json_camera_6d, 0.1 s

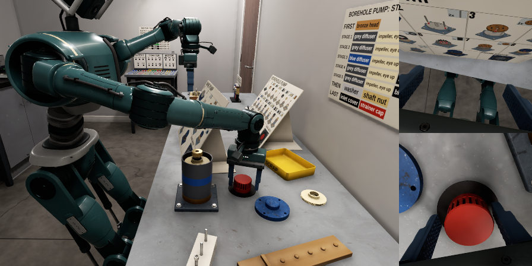R 140 160 768, -2 93 37, -96 -13 26, 70. L -34 -187 946, -1 93 37, 1 37 -93, 110. Base. Camera 457, 1 -93 -37
{"right": {"position": [0.140, 0.160, 0.768], "rotation": [-0.288, 0.350, -0.891, -0.957, -0.126, 0.260], "gripper": 0.070}, "left": {"position": [-0.034, -0.187, 0.946], "rotation": [1.000, 0.010, 0.009, 0.005, 0.369, -0.929], "gripper": 0.110}, "base": [0.000, 0.000, 0.000]}

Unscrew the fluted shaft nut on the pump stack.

{"right": {"position": [0.140, 0.146, 0.762], "rotation": [-0.288, 0.350, -0.892, -0.957, -0.125, 0.260], "gripper": 0.070}, "left": {"position": [-0.034, -0.186, 0.946], "rotation": [1.000, 0.010, 0.009, 0.005, 0.369, -0.929], "gripper": 0.110}, "base": [0.000, 0.000, 0.000]}
